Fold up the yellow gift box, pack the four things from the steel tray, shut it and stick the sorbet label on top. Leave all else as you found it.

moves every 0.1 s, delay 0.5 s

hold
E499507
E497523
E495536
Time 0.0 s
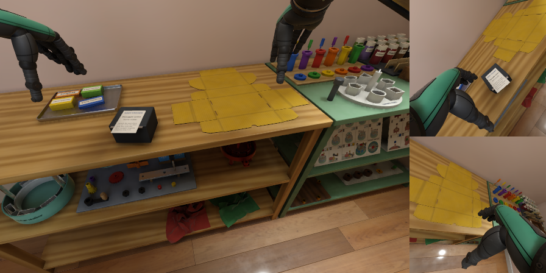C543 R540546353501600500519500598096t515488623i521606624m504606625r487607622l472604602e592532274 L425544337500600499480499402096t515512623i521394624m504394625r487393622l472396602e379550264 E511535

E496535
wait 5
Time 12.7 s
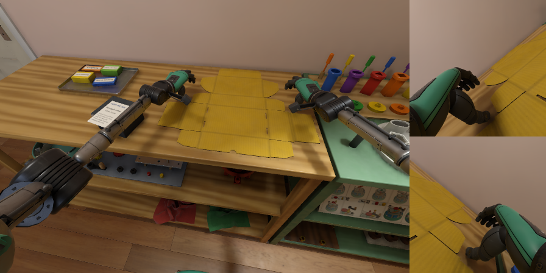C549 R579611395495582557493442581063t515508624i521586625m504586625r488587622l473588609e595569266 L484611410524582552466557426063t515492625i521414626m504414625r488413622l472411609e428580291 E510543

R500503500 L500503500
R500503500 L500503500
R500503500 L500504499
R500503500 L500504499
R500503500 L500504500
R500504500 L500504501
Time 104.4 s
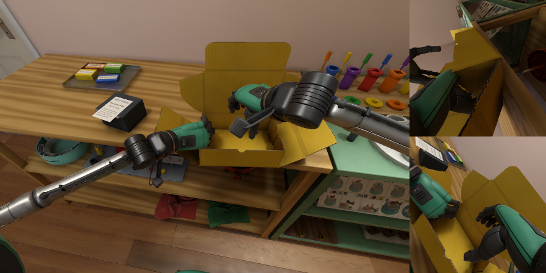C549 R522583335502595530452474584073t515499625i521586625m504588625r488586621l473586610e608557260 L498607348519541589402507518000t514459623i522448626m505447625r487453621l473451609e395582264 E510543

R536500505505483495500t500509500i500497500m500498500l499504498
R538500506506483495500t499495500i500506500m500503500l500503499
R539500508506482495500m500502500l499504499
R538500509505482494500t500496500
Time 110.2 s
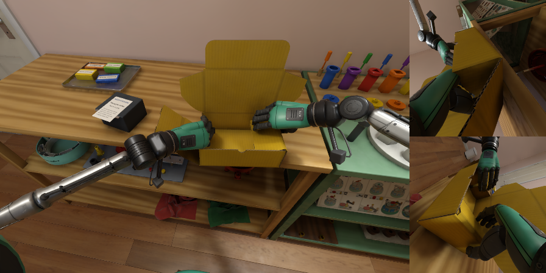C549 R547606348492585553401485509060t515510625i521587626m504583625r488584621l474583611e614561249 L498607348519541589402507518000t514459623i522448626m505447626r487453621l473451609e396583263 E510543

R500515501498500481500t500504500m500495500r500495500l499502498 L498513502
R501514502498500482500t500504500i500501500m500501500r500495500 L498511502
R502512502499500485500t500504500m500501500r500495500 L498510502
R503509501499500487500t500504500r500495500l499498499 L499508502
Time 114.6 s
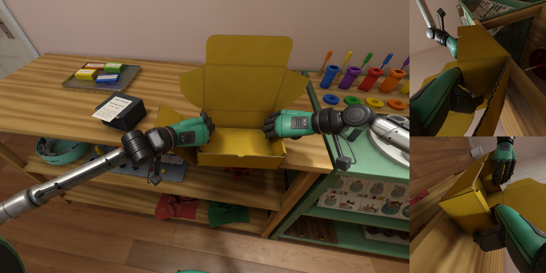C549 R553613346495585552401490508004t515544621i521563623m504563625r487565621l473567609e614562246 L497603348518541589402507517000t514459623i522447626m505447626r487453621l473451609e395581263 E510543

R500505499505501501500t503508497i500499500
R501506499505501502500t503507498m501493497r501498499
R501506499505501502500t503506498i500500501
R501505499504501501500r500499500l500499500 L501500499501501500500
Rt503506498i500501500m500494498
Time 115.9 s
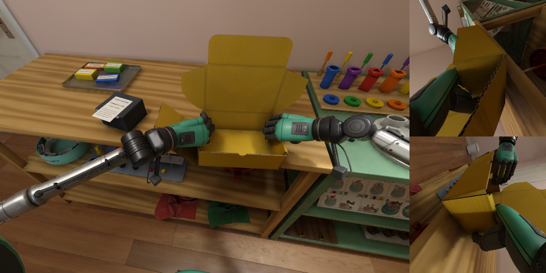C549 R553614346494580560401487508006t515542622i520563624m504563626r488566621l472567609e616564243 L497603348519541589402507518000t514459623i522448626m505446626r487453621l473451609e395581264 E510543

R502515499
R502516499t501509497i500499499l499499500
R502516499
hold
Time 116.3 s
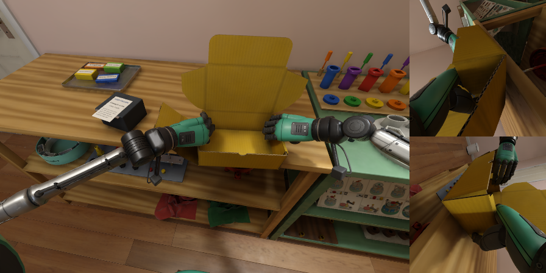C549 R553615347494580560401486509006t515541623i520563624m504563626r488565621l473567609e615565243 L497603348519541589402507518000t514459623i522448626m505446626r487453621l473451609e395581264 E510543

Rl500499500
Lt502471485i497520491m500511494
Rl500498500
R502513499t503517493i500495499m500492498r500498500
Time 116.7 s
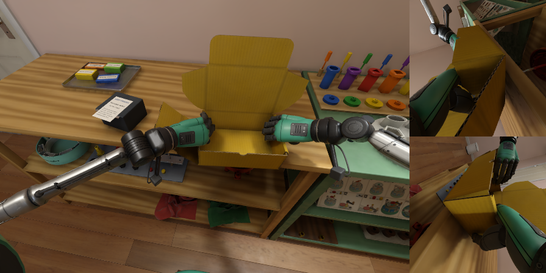C549 R553615347494580560401486509006t514541623i520562624m504562625r488565621l473566609e615565244 L498603348519541589402507518000t514459623i522448626m505446626r487453621l473451609e395581264 E510543

R502511499502499499500t504522490i500492498m500491497r500497499l500497499
R502510499502499498500
R501509499502499498500t504522489m500490496r500497499
hold
R501509499
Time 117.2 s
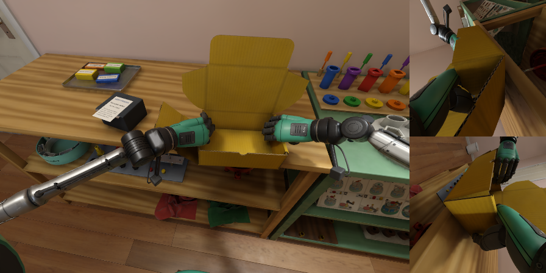C549 R553615347494580560401486509006t514541623i520562624m504562625r488565621l472566610e615565244 L498603348519541589402507518000t514459623i522448626m504446626r487453621l473451609e395581264 E510543

Rt504522490
hold
Lt502474487i497518492m501510494
R501508499 L501499501t501487495i499508497m500505498
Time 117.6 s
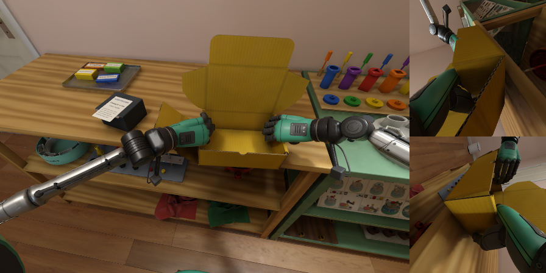C549 R553615347496580559401489509004t514542622i521561624m503562626r488564621l472565609e615564244 L497603348519541589402507518000t514459623i522448626m504446626r487453621l473451609e395581264 E510543

L501498501t500501500i499500500m499500500
L501498501i498499500m499499500r500499500l500499500
L501497501500500500500t500501500i499498500m500498500r500498500l500498500
L499493501495499500500t500501499i500497500m501498499r500496500l500497500
L498488501488498501500t500503499i500494500m501496499r500495500l500495500
L498485501484497501500t500511500i500486500m500491499r500487501l500485501
L497485500482496501500t501515501i499487499m500488500r500484501l500484500
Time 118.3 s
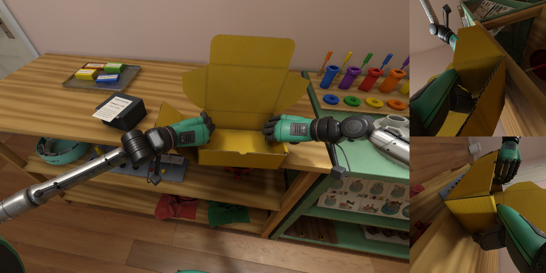C549 R553615347496580559401488508004t514542623i521561624m503562626r488564621l472565609e615564244 L498602348519541589402507518000t514461624i522447627m504445627r487453621l473451609e395581264 E510543

L497485500482496501500t501518501i499485499m500484500r500481500l500481500
L497485501482496501500t501518501i499485499m500483500r500483500l500483500
L491476499483497499500t500515501i500485500m500485500r500482499l499482500
L483463496484499497500t500509500r500488500l500488500
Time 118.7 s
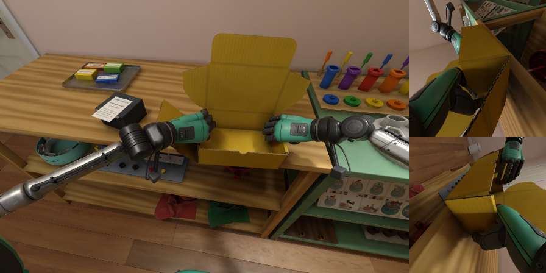C549 R553615347495580559401488508004t514542623i521561624m503562626r488564621l472565609e615564244 L497599348517550585401508515005t514463623i522442626m504442626r487448621l473447609e394577268 E510543

L476460501484500495500r500492500
L473468510484500495500i500499500r500497500
L473481525488499496500
L476492538
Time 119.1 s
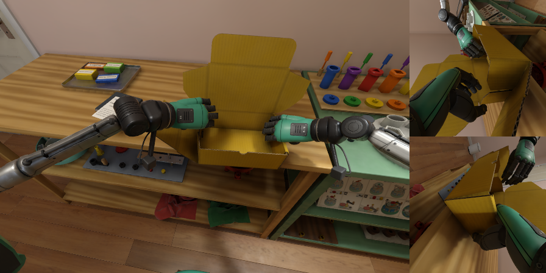C549 R553615347495580559401488508004t514542623i521561624m503562626r488564621l472565609e615564244 L495594347512570570401509508045t515483624i521423625m504423626r487426622l472424610e394572274 E510543

L481499534
L485501518
L477501498
L462501484l499500499
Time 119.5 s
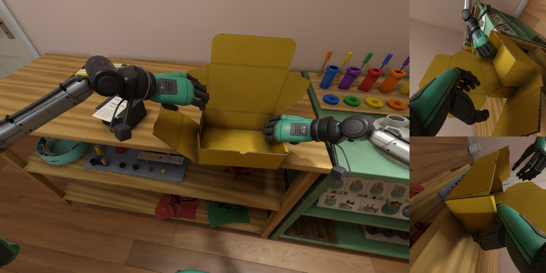C549 R554615347496580560401488508004t514542623i521561624m503562626r488564621l472565609e615564244 L485580348516583554401516505058t515489624i521416626m504417626r487416622l472414610e390563276 E510543

L460503482500500495500
L468506487499501487500l500499500
L476511494499500482500
L479515498499500482500e492505475
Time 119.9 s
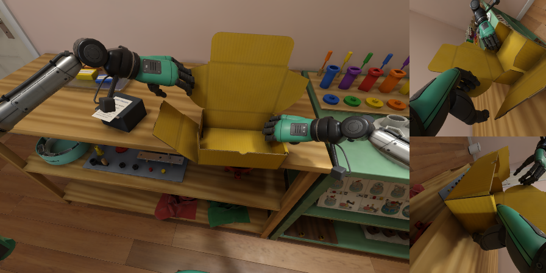C549 R553615346496580560401488508004t514542623i521561624m503562626r488564621l472565609e615564244 L478579358517584551402517504058t515490624i521416626m504417626r487416622l473414610e390563276 E510543

L486513499499500487500e498511484
L493507500
hold
L501500501500500500500
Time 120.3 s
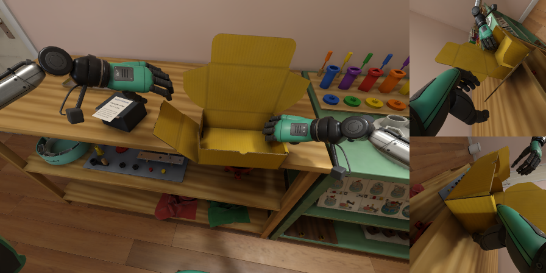C549 R554615347496580560401488508004t514542623i521561624m503562626r488564621l472565609e615564244 L464581352527582551404529505058t515490624i521416626m504417626r487416622l472413609e379555262 E510543

hold
hold
R500508500502500498500
R500508500501500496500t503522489i500492497m501490496l500499500
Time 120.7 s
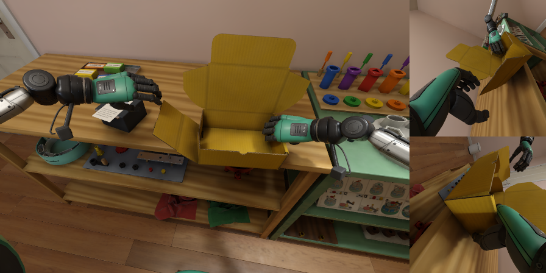C549 R554615347496580560401488508004t514542623i521561624m503562626r488564621l472565609e615564244 L459584351539577550410544504058t515490624i521416626m504417626r487416622l473413609e379558258 E510543

R499508499501500496500
R499508499501500496500
R500509499502500497500
R500509499502500498500
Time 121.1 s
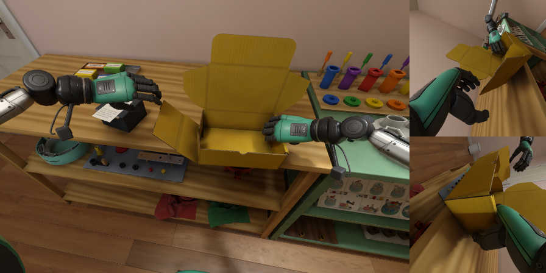C549 R554615347496580560401489508004t514542623i521561624m503562626r488564621l472565609e615564244 L459584351540577550410544504058t515490624i521416626m504417626r487416622l473413609e378558258 E510543

hold
hold
L491514498499499497500
L482528495499499493500
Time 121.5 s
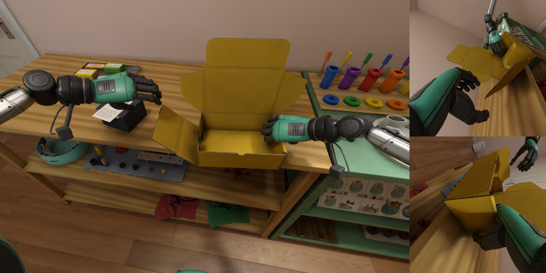C549 R553615347500580559401494509004t514542623i521561623m504562626r488564621l472565609e615563245 L459584351540577550410544504058t515490624i521416626m504417626r487416622l473413609e379558258 E510543

L476537494499499491500
R501508500 L478536495500499492500
L496531496500499494500e509523490
L515523499
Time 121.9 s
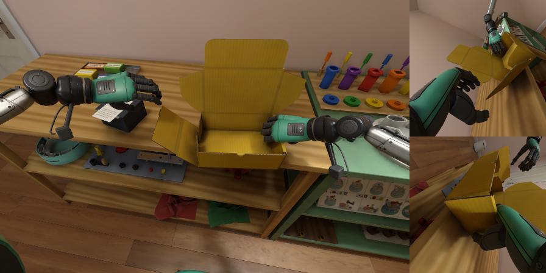C549 R553615347501580559401494509004t514542623i521561623m504562626r488564621l472565609e615563245 L458586351540576550411545504058t515490624i521416626m504417626r487416622l473413609e378559257 E510543

L527503504499500501500
L530486507499500503500
R501508499 L528478505500500506500
L527481502500500507500
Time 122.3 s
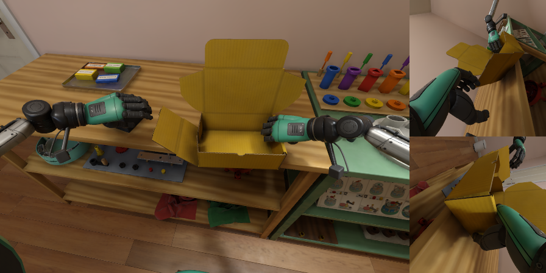C549 R553615347501580559401494509004t514542623i521561623m504562626r488564621l472565609e615563245 L451600348549571551417555502058t515490624i521416626m504417626r487416622l473414609e382571249 E510543

L533484499500500506500
L542488498500500505500
L546491498501500504500
L545494499501500504500
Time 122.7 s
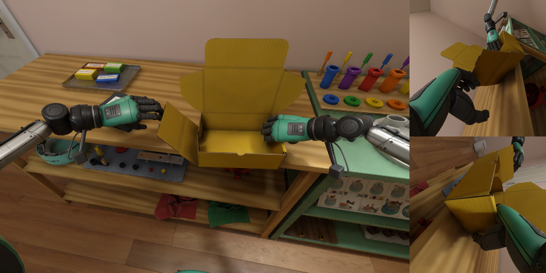C549 R553615347501580559401494509004t514542623i521561623m504562626r488564621l472565609e615563245 L462597350546573550415552502058t515490624i521416626m504417626r487416622l473414609e382569255 E510543

L543499499e515507523
L542505498
L539513498
L535521498499500501500
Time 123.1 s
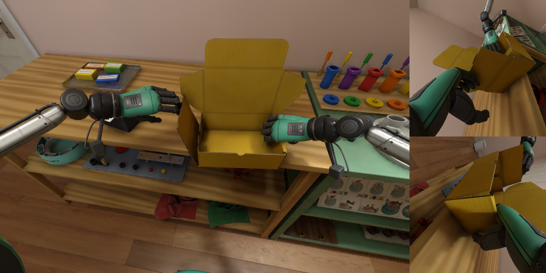C549 R553615347501580559401494509004t514542623i521561623m504562626r488564621l472565609e615563245 L477592349539577550411545502058t515490624i521416626m504417626r487416622l473414609e384565263 E510543

L526523498499500508500i501494500
L517522497500500516500
L509518499500500520500i501497500
L505516500500500519500
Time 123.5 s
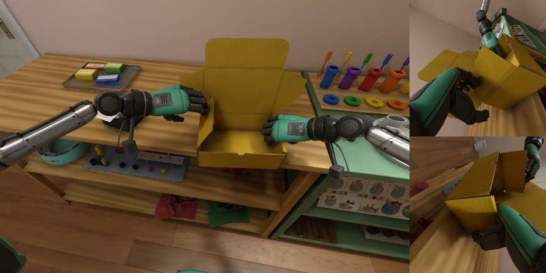C549 R553615347501580559401494509004t514542623i521561623m504562626r488564621l472565609e615563245 L494594348538577551409542502056t515490624i520421625m504417626r487416622l473414609e391570272 E510543

L502509501500500512500
L501504501500500505500
Li500501500
hold
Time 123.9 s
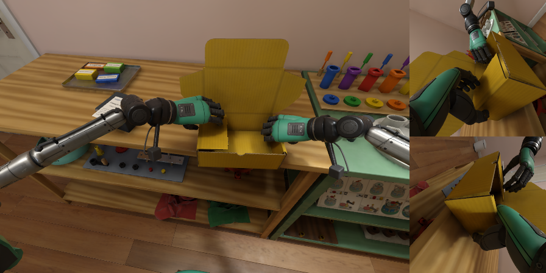C549 R553615347501580559401495509004t514542623i521561623m504562626r488564621l472565609e615563245 L502602347523583551403526502059t515490624i521415625m504417626r487416622l473414609e398574278 E510543

L500502501500500502500t500497500i500502500m500503500r500503500l500502500
L501507501500500508500t500495500i500505500m500505500r500505500l500504500
L501512501500500515500t500495500i500501500m500505500r500505500
L501515501500500519500t500496500i500499500m500505500r500505500l500504500
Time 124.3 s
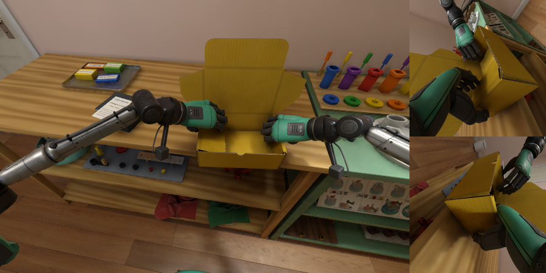C549 R553615347501580559401495509004t514542623i521561623m504562626r488564621l472565609e615563245 L502604347514585551401515502059t515490624i521414625m504417626r487416622l473414609e401575280 E510543

L500514500500500518500t500496500m500505500r500505500l500504500
L499511500500500516500t500496500m500501500r500505500
L498509501500500513500t500496500r500505500l500503500
L498506501500500508500t500496500m500499500r500505500l500503500
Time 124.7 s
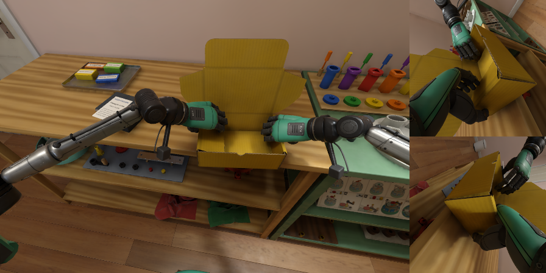C549 R553615347501580559401495509004t514542623i521561623m504562626r488564621l472565609e615563245 L501607347505586551400505502052t515486624i521417625m504421626r487420622l473417610e404575282 E510543

L497504501r500505500l500504500
L496501501500500498500t500497500r500505500
L496500501500500496500t500497500r500505500l500504500
L496500501500500494500t500497500r500505500l500504500
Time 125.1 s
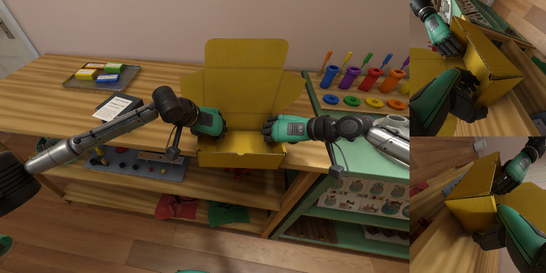C549 R553615347501580559401495509004t514542623i521561623m504562626r488564621l472565609e615563245 L500611347486584552402482502048t515482624i521414625m504423626r487426622l473421610e410575287 E510543

L496500501500500493500t500497500m500501499r500501500l500504500
L495499501500500493500t500497500l500504500
L494498501500500493500t500497500l500505500
L495499502499500493500t500497500
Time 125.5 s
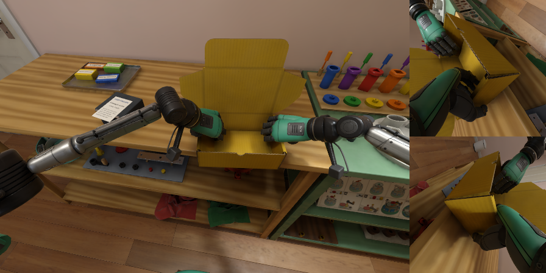C549 R553615347501580559401495509004t514542623i521561623m504562626r488564621l472565609e615563245 L499612347486584552402482502046t515478624i521414625m504421626r487431622l473425609e408575286 E510543

L495500502500499493500t500497500m500500501l500505500
L494500502500499492500t500497500m500500501r500503499l500505500
L494499501500500492500t500497500m500500501r500503499l500506500
L495499501500500492500t500497500m500500499r500503499l500506500
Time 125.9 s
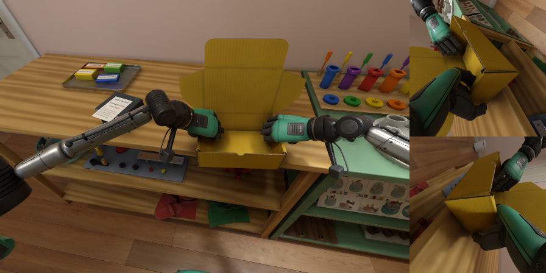C549 R553615347501580559401494509004t514542623i521561623m504562626r488564621l472565609e615563245 L498612347494585552400492503042t515475624i521414625m504421625r487429623l473430610e404574283 E510543

L496500502500499493500t500497500l500501499
L497501502500499495500t500497500r501503499l500500499
L497501502500499496500
Lt500497500r500502499
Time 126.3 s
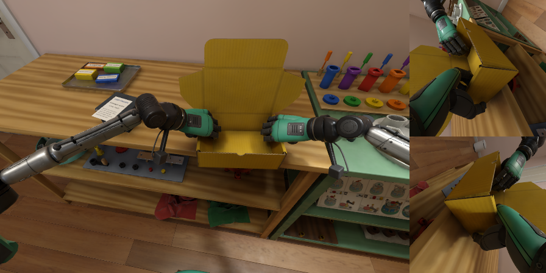C549 R553615347501580559401494509004t514543623i521561623m504562626r488564621l472565609e615563245 L496612347503586551400502503039t515471624i521414625m504420626r487427623l473436610e400574280 E510543

Lt500497500r500502499l500501500
hold
Lt499497500r500501499l500501500
hold
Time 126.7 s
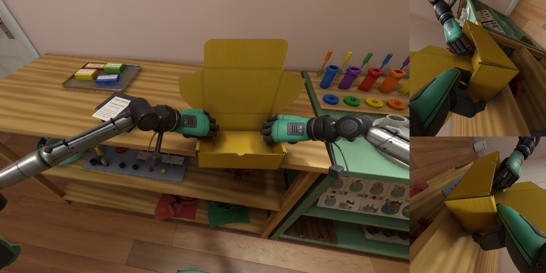C549 R553615347500580559401494508004t514543623i521561623m504562626r488564621l472565609e615563245 L496612347510585551401510503036t515468624i521414625m504420625r488426622l473434609e398574278 E510543

Lt500497500
Lt500500499i500501500r500498500l499490500
L500500502t501487495i500508500m500504500l500488500
L501500502t503476489i500515499m500508499
L502500501t504471486i500518498m500510498r500503500
Lm500509498r500502500l500500499
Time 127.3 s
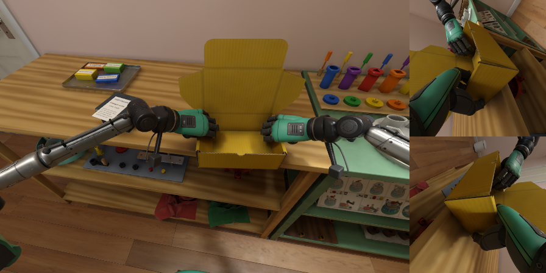C549 R553615347500580559401494508004t514542623i521561623m504562626r488564621l472565609e615563245 L496612347510585551401511502032t515464625i521414625m504420625r487425622l473433610e398574277 E510543

L505499499t505475488i499511498m500509498r501505499
Ll500501500
L506499499l500502500
Lt505474487r500502500
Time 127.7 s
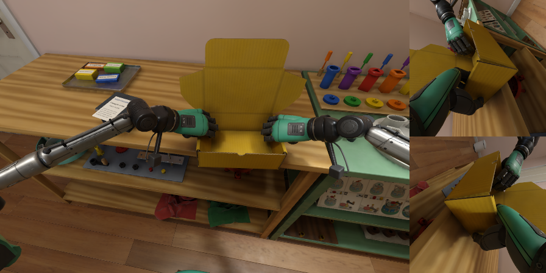C549 R553615347501580559401494509004t514542623i521561623m504562626r488564621l472565609e615563245 L495612347510585551401511502019t514458622i521423625m504424625r487423622l473421610e398574277 E510543

hold
Lm501507498r500501500l499500500
Lt506474487l499499500
L505499499500501501500t504482492i500506499m500505499r500501500l500499500
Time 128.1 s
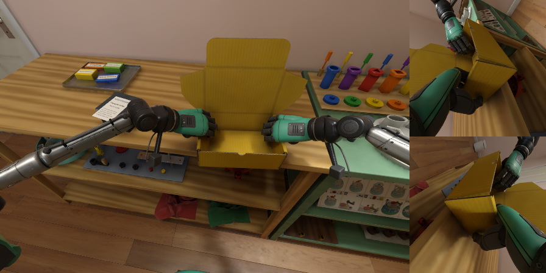C549 R553615347501580560401494509004t514542623i521561623m504562626r488564621l472565609e615563245 L495612347510585551401510502018t514458622i521424625m504425625r488426621l473422609e398574277 E510543

L507500499500501504500t501496499i500502500m500501500r500501500l501500500
L509500499500500507500t500501500i500499500m499499500r500499500l501500500
L509500499499500509500t500501500i500498500m500498500r500498500l500499500
L508500499500501509500t500499499i500497500m500497500r500497500l500498500
L507500500500501510500t500498499i500498500m500497500r500496500l500497500
L507500500500500510500t500498498i500497500m500497500l500497500
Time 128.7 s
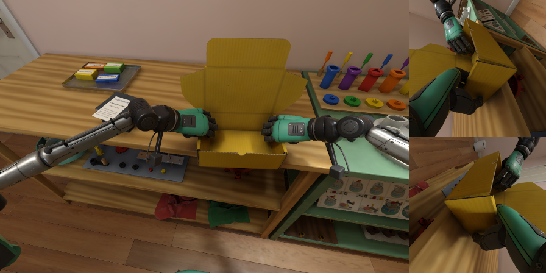C549 R554615347501580560401494509004t514542623i521561623m504562626r488564621l472565609e615563245 L496612347507585552400507502019t514459623i521424625m504425625r488426621l473423609e399574278 E510543

L507501500500500510500t500496498i500497500m500499500r500499500l500499500
L507501500500500509500m500502500r500502500l500502500
L507500500500500510500t501492497i500499500m500504500r500504500l500503500
Rt502523489m501491496l501499500 L507500500500500509500t501490497m500504500
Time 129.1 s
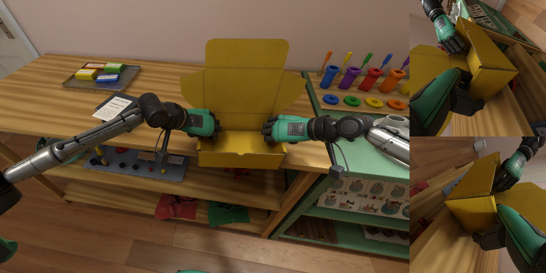C549 R553615347501580560401495509004t514542623i521561623m504562626r488564621l472565609e615563245 L497612347496586552400494502030t514467624i520421625m504422625r488423621l473422609e403575282 E510543

Lt501488496m500504500
Lt501487496i500501500
Lt501485496i500503500m500503500
Lt501484495i500504500
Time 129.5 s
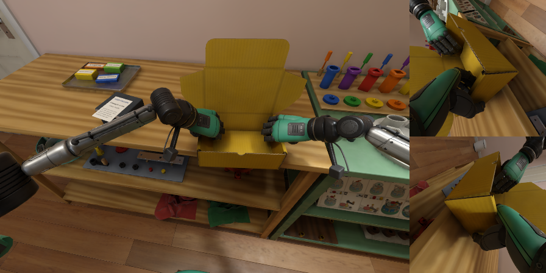C549 R553615347501580560401495509004t514542623i521561623m504562626r488564621l472565609e615563245 L498612347484584552402481502035t513470624i520417625m504423625r488424621l473422609e409575287 E510543

Lt501499499m501500500r500504500l499504500
L503500499t501502500i501505500m500499500r500505500l499505500
L502501499t501499500i501501500m500501500r500502500l499502500
L499500500500500499500t502484496i500506500m500504499r500499500
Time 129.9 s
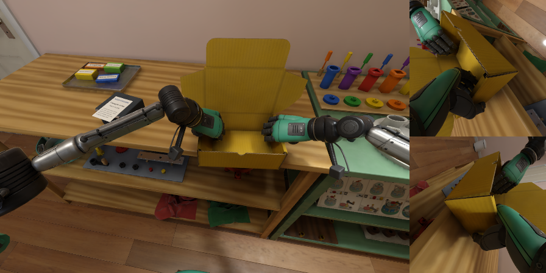C549 R554615347501580560401495509004t514542623i521561623m504562625r488564621l473564609e615563245 L499612347480583552403476502034t514471624i520418625m504425625r488426621l473423609e411575288 E510543

L497499501500500498500t503470490i500511499m500508498
L497498501499500497500t504466486i499516498m500509498
L498498500499501495500t503471487i500514497
L498498500500501494500t503472488i500515497m500509498r500502500l500502500
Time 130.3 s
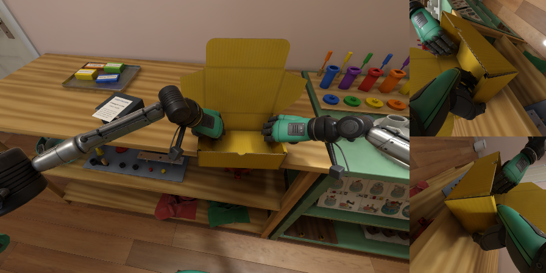C549 R553615347501580560401494509004t514542623i521561623m504562625r488564621l473565609e615563245 L499612347481583552403476502036t514474624i521422625m504425625r488430621l472427609e411575288 E510543

L499499499500500493500t503474489l500503500
L498498500500500493500i499515496m501510497r500503500
L498498500500500492500t504475489i499515496m501510497r500503500l500503500
R500508500501500499500i499493498l499499500 L498498500500500492500m501511497
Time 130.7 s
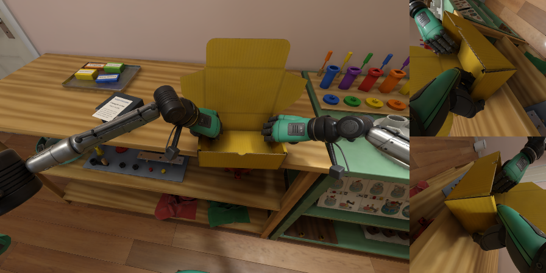C549 R553615347501580560401494509004t514542623i521561623m504562625r488564621l473564609e615563245 L497612347484584551402481502022t515465622i521426625m504429624r488428622l472426609e408574286 E510543

L498499500500500492500t504478490i500513497r500502500l500502500
L499499500500500493500m500511497r500502500l500502500
L500498500500500493500m500510496
L501498500500500492500t504482492i500509498m500510497r500502500l500502500
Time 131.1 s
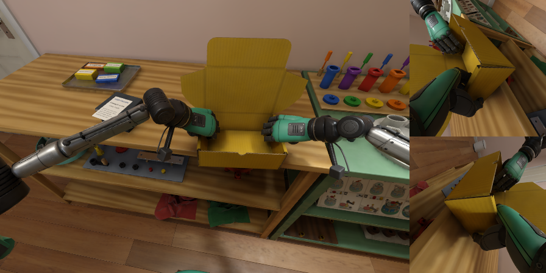C549 R553615347500580560401494509004t514542623i521561623m504562625r488564621l473564609e615563245 L496611347493585552400491502014t514460621i521430624m504431624r488431621l472429609e404574283 E510543

L501499500500500492500t504482492m500510496r500503500l500502500
L501499500500500492500t504481492r500505499l500502500
L501499500500500492500t504480491i499508498m500511496
L501499501500500493500r500506498
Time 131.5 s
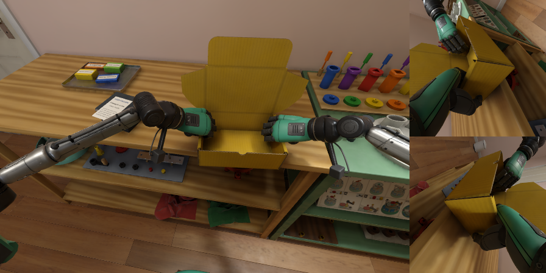C549 R553615347501580560401494508004t514542623i520561624m504562625r488564621l472564609e615563245 L495611347501586552400500502004t514455620i521436623m504435624r488433622l472431609e400574280 E510543

L501499501500500494500
L501498501500500495500t505479490
L500499501
hold
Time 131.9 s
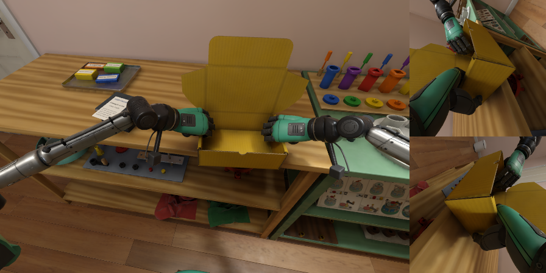C549 R553615347500580560401494508004t514542623i520561624m504562625r488564621l472564609e615563245 L495611347510585551401511502004t513455621i521437624m504436625r487433622l472431609e397574277 E510543

hold
L501502501503499499500t505482492i500505498m500510495
L501504501505499500500t505487495i500503499m500509496r501505498
Rm500491497l501498500 L501506500505499500500t505490496i500501499m500508496l500503500
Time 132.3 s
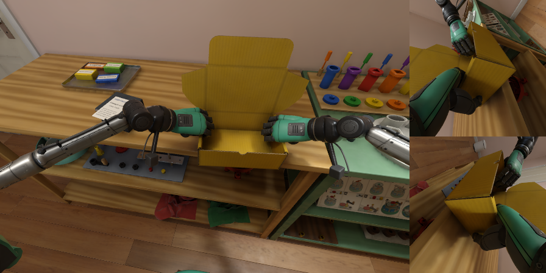C549 R553615347500580560401494508004t514542623i520561624m504562625r488564621l472564609e615563245 L495611347515585550401516503004t513456621i520438624m504436625r487433622l472430609e396573276 E510543

L501506500505498500500t504492498i500500499m500507497
L501507500505498501500t503493498i500499500r500503499
L501507500505499501500t503493498m500506497r500502499
L501506500t503493498i500498501m501505497
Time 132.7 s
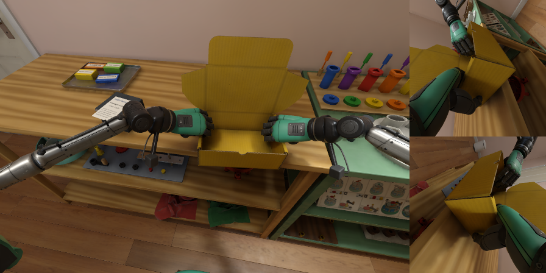C549 R553615347501580560401494509004t514542623i520561624m504562625r488564621l472564609e615563245 L495611347515584553401516503004t513456621i521438624m504436625r487433622l472430609e396574275 E510543

Lt503494498i500501500
Li500501500m501504498r500501500
Lt503493498m500505499
Ll501501500
